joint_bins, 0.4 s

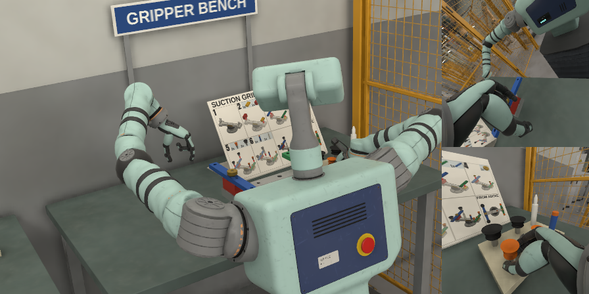R joints 66 92 -84 90 -162 28 -39, 605 -516 41, 61 35 -71, 50 -87 0, 20, tips 13 23 105, 17 56 105, 4 56 105. L joints 101 31 -49 44 162 -133 -27, 570 58 234, 0 0 -100, 51 86 0, 31, tips 13 -9 104, 13 -70 105, 6 -37 62. Torso joints 204. Base. Camera -849 682 845, 83 -44 -36, -49 -87 -7

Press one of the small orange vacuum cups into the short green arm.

128 128 128 128 128 128 128 37 128 128 128 128 124 128 128 124 128 128 128 128 128 128 128 128 99 128 128 128 128 128 128 128 128 128 128 128 128 128
